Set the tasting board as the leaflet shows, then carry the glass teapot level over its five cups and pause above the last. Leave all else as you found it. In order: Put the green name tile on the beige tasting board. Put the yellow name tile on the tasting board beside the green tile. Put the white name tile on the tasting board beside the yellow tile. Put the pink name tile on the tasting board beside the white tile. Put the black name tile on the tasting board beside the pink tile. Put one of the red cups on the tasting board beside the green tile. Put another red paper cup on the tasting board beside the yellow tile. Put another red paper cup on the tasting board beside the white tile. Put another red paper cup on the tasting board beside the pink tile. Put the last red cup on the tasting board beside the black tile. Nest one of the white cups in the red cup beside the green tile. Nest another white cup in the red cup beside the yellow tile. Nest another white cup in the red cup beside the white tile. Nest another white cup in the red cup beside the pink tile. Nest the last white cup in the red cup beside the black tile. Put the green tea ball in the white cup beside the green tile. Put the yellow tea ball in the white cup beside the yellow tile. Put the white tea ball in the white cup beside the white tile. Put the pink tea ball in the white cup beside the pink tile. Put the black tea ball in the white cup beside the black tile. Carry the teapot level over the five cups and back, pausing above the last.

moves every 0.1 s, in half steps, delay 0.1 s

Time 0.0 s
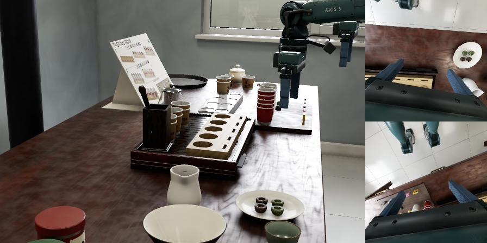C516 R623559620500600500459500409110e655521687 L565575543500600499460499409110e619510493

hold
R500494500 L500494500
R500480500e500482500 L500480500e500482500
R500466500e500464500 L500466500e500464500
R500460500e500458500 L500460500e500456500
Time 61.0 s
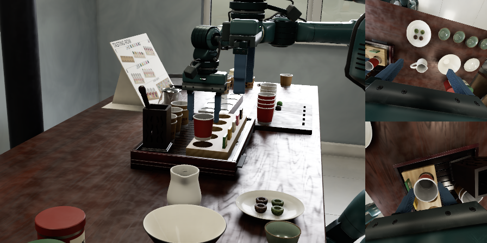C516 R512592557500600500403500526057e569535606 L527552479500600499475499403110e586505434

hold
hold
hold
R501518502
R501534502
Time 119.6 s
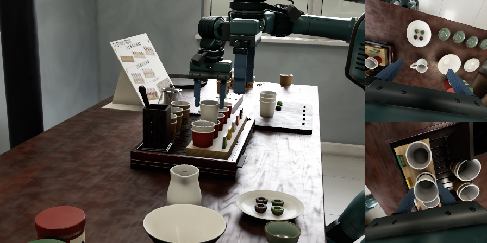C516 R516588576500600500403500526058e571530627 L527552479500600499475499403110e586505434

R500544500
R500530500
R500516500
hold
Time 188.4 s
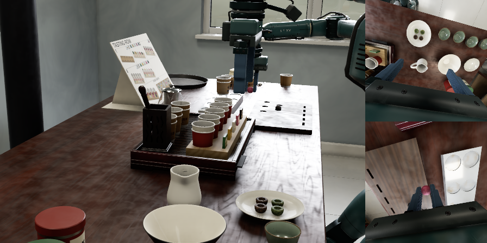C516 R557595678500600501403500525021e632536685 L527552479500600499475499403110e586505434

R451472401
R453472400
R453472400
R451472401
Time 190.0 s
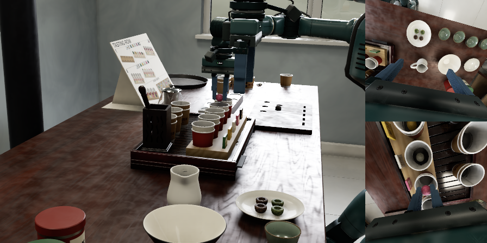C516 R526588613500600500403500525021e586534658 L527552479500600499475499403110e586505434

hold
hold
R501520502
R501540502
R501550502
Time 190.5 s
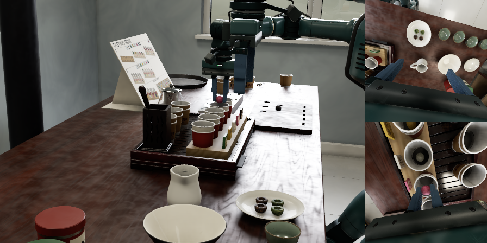C516 R526592613500600500403500525021e586536658 L527552479500600499475499403110e586505434

R500544500
R500526500
R500508500
hold
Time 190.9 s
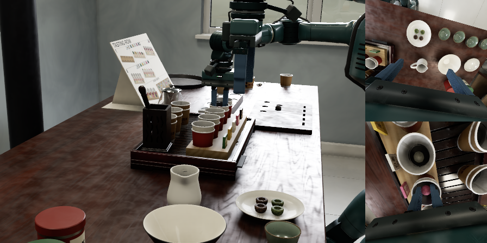C516 R526598613500600500403500525021e586539658 L527552479500600499475499403110e586505434

R500500500
R500500500500500500510
R500500500500500500505
hold
hold
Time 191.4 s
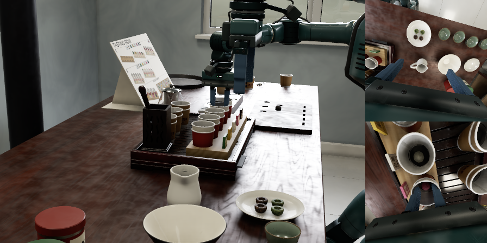C516 R526598613500600500403500525026e586539658 L527552479500600499475499403110e586505434

hold
hold
hold
hold
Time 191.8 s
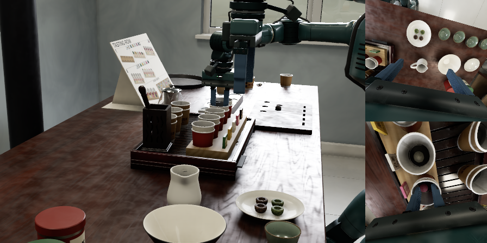C516 R526598613500600500403500525026e586539658 L527552479500600499475499403110e586505434

R500464500
R503432505
R524430533e526460529
R546454564
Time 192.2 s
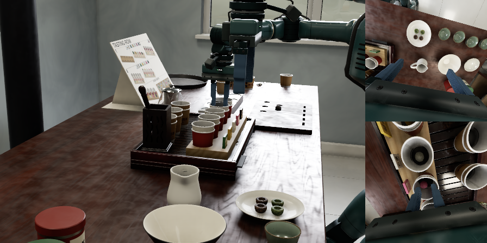C516 R527589614499600500403500525026e589533660 L527552479500600499475500403110e586505434

R559478584
R564496589499500498510
R563510587
R563518587
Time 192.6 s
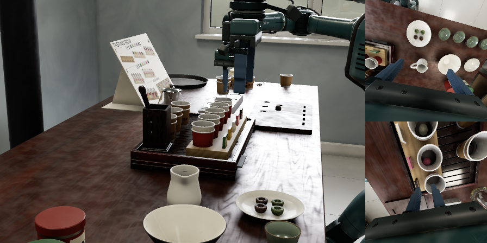C516 R539585632499600500403500525032e605533674 L527552479500600499475500403110e586505434

R563522587
R563520587
R565520586
R565520586
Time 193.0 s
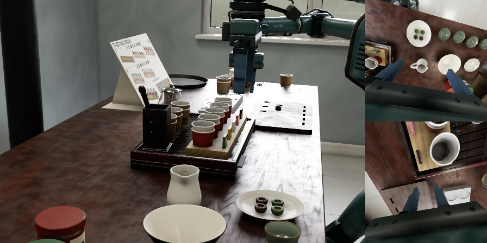C516 R553590650499600499403500525036e624535683 L527552479500600499475500403110e586505434

R563520587
R560520586
R562520585
R563518587
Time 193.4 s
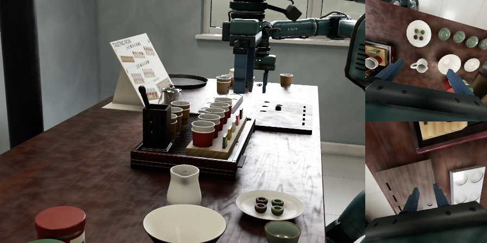C516 R566594669500600499403500525036e642537686 L527552479500600499475500403110e586505434

R563518587
R561520588
R562524585
R561530583
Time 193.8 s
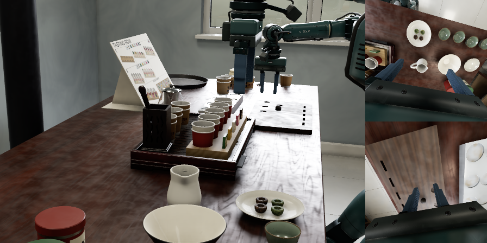C516 R580598687500600500403500525036e656537686 L527552479500600499475500403110e586505434

R556538579
R549544569
R531542543
R512534514
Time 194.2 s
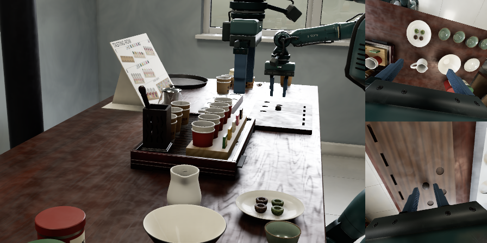C516 R591607703500600499403500525036e662537685 L527552479500600499475500403110e586505434

R500520500
hold
R500500500
hold
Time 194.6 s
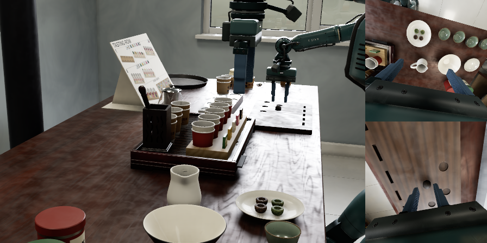C516 R592610704500600500403500525036e662537685 L527552479500600499475499403110e586505434

hold
R498518501
R497536504
R497542504
R498534501
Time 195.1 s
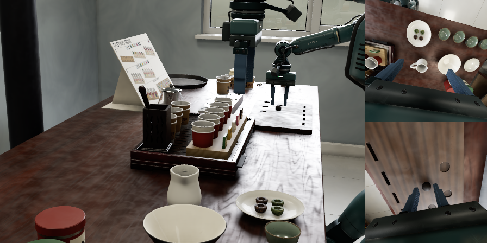C516 R591616704500600500403500525036e660538685 L527552479500600499475499403110e586505434

R499520498
R500508500
hold
R502500499500500500481
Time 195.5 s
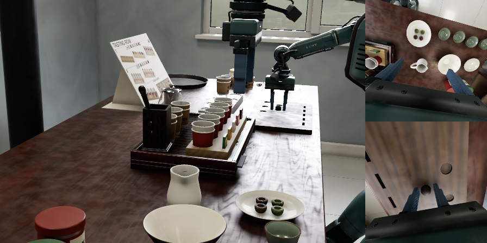C516 R591619704500600500403500525036e659538685 L527552479500600499475500403110e586505434

hold
R500500500
hold
hold
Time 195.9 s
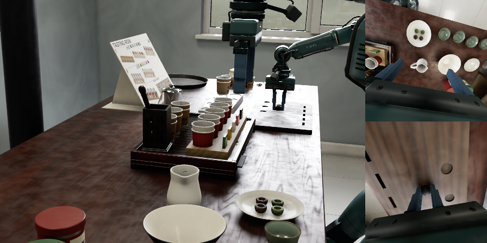C516 R591619704500600500403500525021e659538685 L527552479500600499475499403110e586505434

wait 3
R500488500
R495476496
R478462475
R458454450
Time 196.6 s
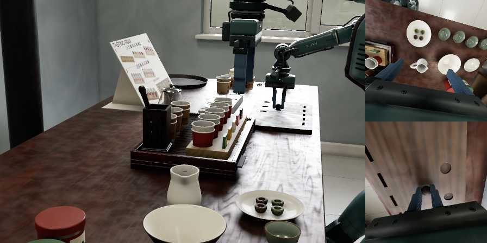C516 R590615703500600500403500525021e659538685 L528552479500600499475499403110e586505434

R443452433
R437454426e454496508
R436456423e446492505 Le500496500
R437458422e440492506
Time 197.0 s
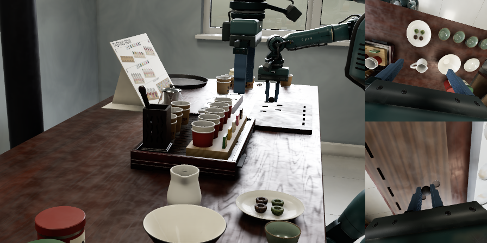C516 R578605689500600500403500525021e651537686 L527552479500600499475499403110e586504434

R437460422
R436458423
R435458421
R435460421
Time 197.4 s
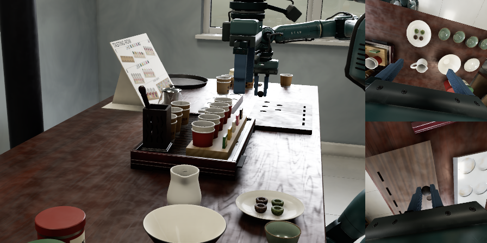C516 R565596672500600500403500525021e636536686 L527552479500600499475499403110e586504434

R436460423
R436460423500500500500
R436458423e416478471
R436460423
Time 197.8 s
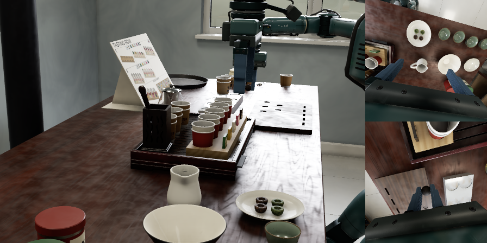C516 R551588655500600500403500525021e618533681 L527552479500600499475499403110e586505434

R435468421
R434480419
R436502423
R443524433
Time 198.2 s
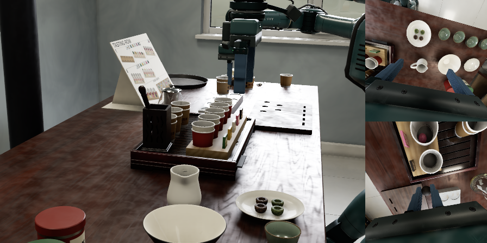C516 R537582638500600500403500525021e601531671 L527552479500600499475499403110e586505434

R466534459
R488532486
R500520500
R503508501
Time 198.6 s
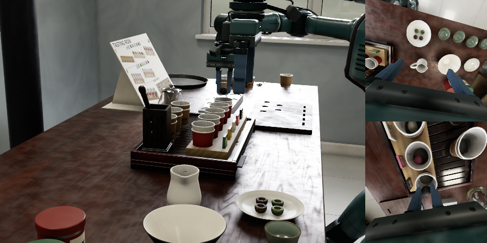C516 R531588631500600500403500525021e596533668 L527552479500600499475499403110e586505434

hold
R500500500
hold
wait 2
R500520500
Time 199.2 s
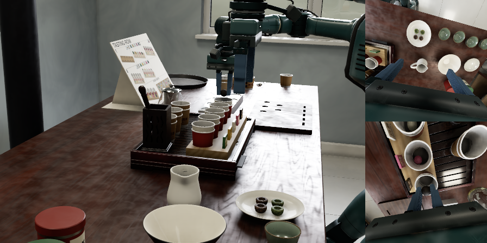C516 R531588631500600500403500525021e596533668 L527552479500600499475499403110e586505434

R499540503
R499548503
R500542500
R500526500
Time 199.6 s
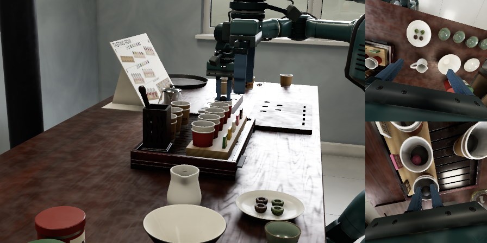C516 R530596631500600500403500525021e596537668 L527552479500600499475499403110e586505434

hold
R500500500
hold
R500498500500500500510
R500498500500500500505
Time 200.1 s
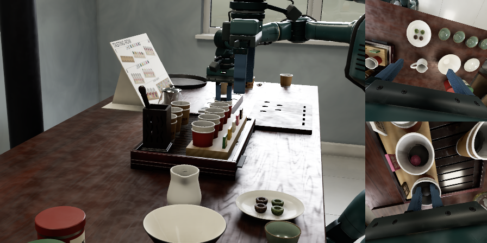C516 R531598631500600500403500525021e596538668 L527552479500600499475500403110e586505434

R500500500
hold
hold
hold
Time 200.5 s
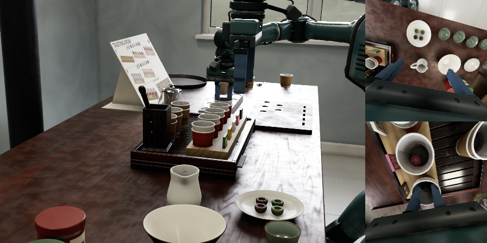C516 R531598631500600500403500525026e596538668 L527552479500600499475499403110e586505434

R500464500
R497428504
R490408523499502503500
R481412546497506504500
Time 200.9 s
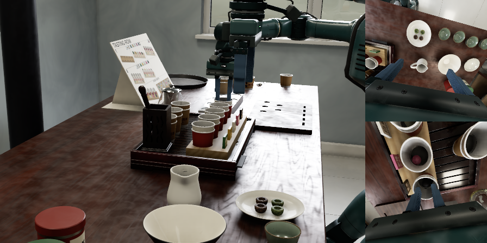C516 R530589632500600500403500525026e597533668 L527552479500600499475500403110e586505434

R476432558492516511500e521468514
R475454556489524517500e532484522
R476474553489528522500
R476486546487528523512
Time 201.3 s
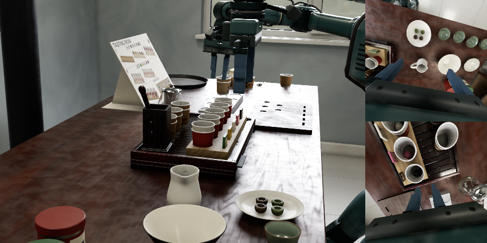C516 R525575644490599494408493538026e602529672 L527552479500600499475499403110e586505434

R475490544485528523500
R477490543485528523500
R478490545487528523500
R478490545487528523500
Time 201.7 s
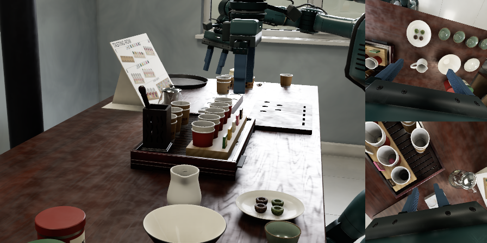C516 R520573653471595488420483558038e609532677 L527552479500600499475500403110e586505434

R476488546487528523500
R476488546487528523500
R476488546487528523500
R478488545485528523500
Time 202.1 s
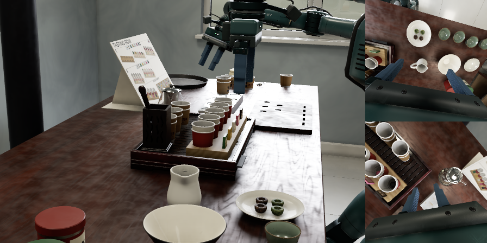C516 R515570663454588487437478575038e615534680 L527552479500600499475500403110e586505434

R479488547485530523500
R479490547487530523500
R477488548487528523500
R477486548487528523500
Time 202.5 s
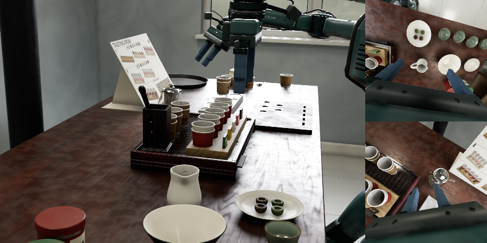C516 R511568673437577490459478588038e620536682 L527552479500600499475500403110e586505434

R477486548487528523500
R479488547487528523500
R480488549485528523500
R481486550485528523500
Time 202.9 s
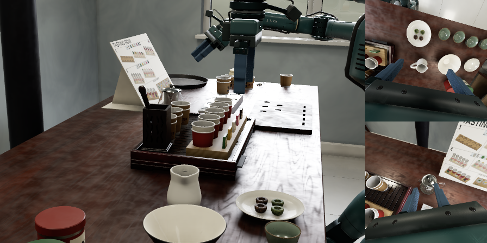C516 R506565683424565497482483597038e623538683 L527552479500600499475500403110e586505434

R481486550487528523500
R480486549487528523500
R480488549487528523500e500498500
R484488547489526522500e497502499
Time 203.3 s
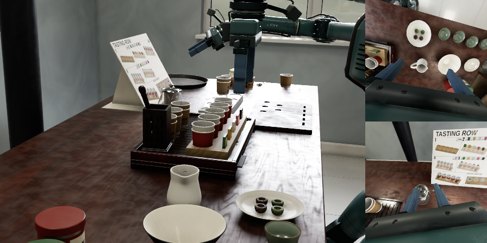C516 R502562694415552508504492600038e623539683 L527552479500600499475499403110e586505434

R486488539491522518500e499506498
R490494525492516511500e495504498
R495496512496508506500
R497498504499502503500
